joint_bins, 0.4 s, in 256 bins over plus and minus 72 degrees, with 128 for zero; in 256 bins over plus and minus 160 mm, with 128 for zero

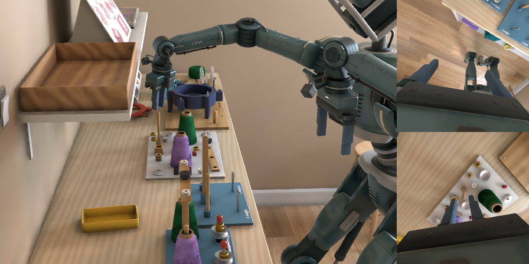R joints 111 52 -121 63 -79 79 -124, 563 -470 165, 9 -11 -99, -75 -66 0, 28. L joints 127 71 -93 125 -61 109 -122, 307 286 301, 0 0 -100, 0 -100 0, 110. Torso joints 338. Base. Camera 962 1451 830, -25 -90 -36, -96 27 0

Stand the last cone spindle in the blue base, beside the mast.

127 128 128 128 128 127 128 65 128 128 128 128 128 128 128 255 128 128 128 128
